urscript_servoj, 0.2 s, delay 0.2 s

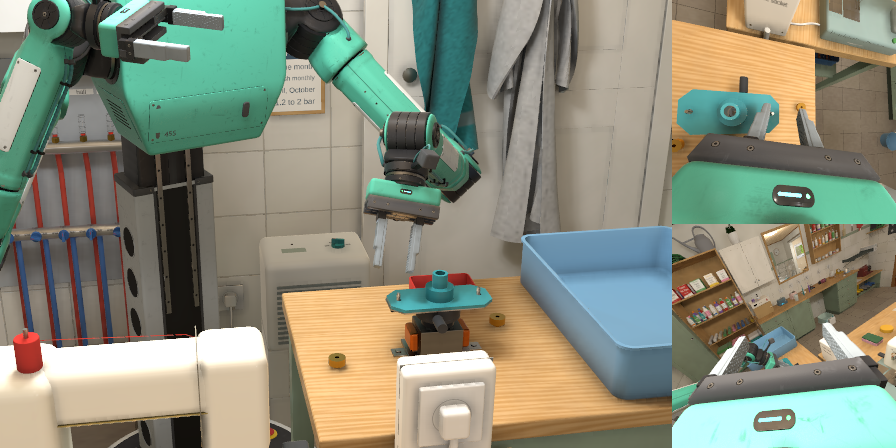R joints 42 34 -3 141 -118 73 28, 501 -168 504, 73 68 -7, 67 -72 -17, 110. L joints 40 28 -40 110 -133 82 25, 619 82 156, 42 -42 -80, -50 -85 19, 39. Torso joints 744. Base. Camera 1683 -672 733, -79 48 -37, 52 85 0
servoj([0.7332, 0.5891, -0.0482, 2.4586, -2.0671, 1.2813, 0.4889]) # right
rq_move(0) # right
servoj([0.7005, 0.4811, -0.6990, 1.9203, -2.3182, 1.4379, 0.4298]) # left
rq_move(164) # left
set_torso([0.744])
set_base([0.000, 0.000, 0.0000])

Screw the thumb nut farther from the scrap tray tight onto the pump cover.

servoj([0.7316, 0.5896, -0.0463, 2.4582, -2.0650, 1.2801, 0.4873]) # right
servoj([0.7934, 0.2813, -0.8020, 1.7320, -2.3817, 1.6998, 0.7269]) # left
set_base([0.000, 0.000, -0.0004])
